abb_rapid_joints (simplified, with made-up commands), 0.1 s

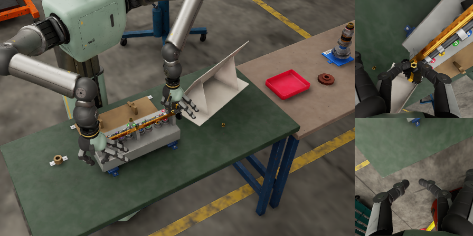R joints 127 46 -131 88 -77 25 71, 576 -375 320, 1 1 -100, 58 81 1, 20, tips 0 -19 145, 23 103 129, 0 18 147, -23 103 129. L joints 114 18 -131 112 -51 9 -154, 471 99 166, 0 -1 -100, -90 -44 1, 10, tips 0 15 146, 23 -103 128, 0 -13 145, -23 -103 128. Torso joints 857. Base. Camera 1395 -801 1438, -49 49 -72, 71 70 0
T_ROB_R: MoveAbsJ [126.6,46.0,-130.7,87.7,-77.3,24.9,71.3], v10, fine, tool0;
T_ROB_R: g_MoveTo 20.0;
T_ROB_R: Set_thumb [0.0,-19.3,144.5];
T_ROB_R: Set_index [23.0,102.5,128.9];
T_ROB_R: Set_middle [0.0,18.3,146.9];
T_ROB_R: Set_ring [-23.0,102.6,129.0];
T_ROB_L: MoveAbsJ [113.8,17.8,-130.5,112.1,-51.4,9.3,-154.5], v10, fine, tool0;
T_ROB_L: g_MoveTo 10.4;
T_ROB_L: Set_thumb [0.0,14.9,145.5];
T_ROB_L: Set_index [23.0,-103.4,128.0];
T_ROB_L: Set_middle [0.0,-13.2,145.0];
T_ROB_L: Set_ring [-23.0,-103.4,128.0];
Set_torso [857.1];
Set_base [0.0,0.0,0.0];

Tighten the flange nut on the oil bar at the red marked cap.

T_ROB_R: g_MoveTo 20.3;
T_ROB_R: Set_thumb [0.0,-19.0,144.0];
T_ROB_R: Set_index [23.0,103.3,129.0];
T_ROB_R: Set_middle [0.0,18.6,147.0];
T_ROB_R: Set_ring [-23.0,102.6,129.1];
T_ROB_L: MoveAbsJ [113.8,17.7,-130.3,112.1,-51.8,9.0,-152.9], v20, fine, tool0;
T_ROB_L: g_MoveTo 0.0;
T_ROB_L: Set_thumb [0.0,13.9,145.5];
T_ROB_L: Set_index [23.0,-102.6,128.8];
T_ROB_L: Set_middle [0.0,-12.2,145.0];
T_ROB_L: Set_ring [-23.0,-103.5,127.9];
